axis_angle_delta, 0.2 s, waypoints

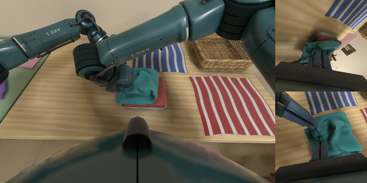R 418 43 70, 44 -29 -85, -14 -96 25, 2. L 484 48 84, -37 -64 -68, 30 -77 56, 4. Base. Head 0 52. Camera 105 0 428, 62 0 -79, 0 -100 0

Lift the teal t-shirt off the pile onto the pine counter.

right position: -0.2 0.0 0.8; rotation: -0.57 0.82 -0.02 1.0; gripper: 0.6
left position: 0.0 0.0 0.5; rotation: 0.00 -1.00 0.02 0.5; gripper: 0.0
base: 0.0 0.0 0.0
head: 0.1 0.0
